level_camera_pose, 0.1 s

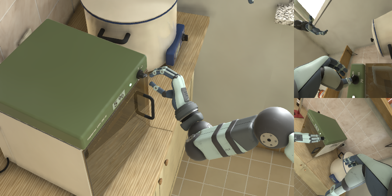R 199 825 1043, 0 100 0, -96 0 29, 81, tips 13 -10 103, 18 89 104, 3 90 105, -11 90 102. L -10 993 911, -87 5 49, -29 75 -60, 16, tips 13 -23 104, 17 -53 105, 3 -51 104, -10 -48 102. Camera 1312, -2 76 65, 100 3 0
R550706511500600500404500529081t500500500i500500500m500500500r500500500 L497748478413505549471575440016t500500500i500500500m500500500r500500500

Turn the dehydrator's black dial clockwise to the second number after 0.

L503749475413505549471575440038t500511500i501487500m500486501r500484500
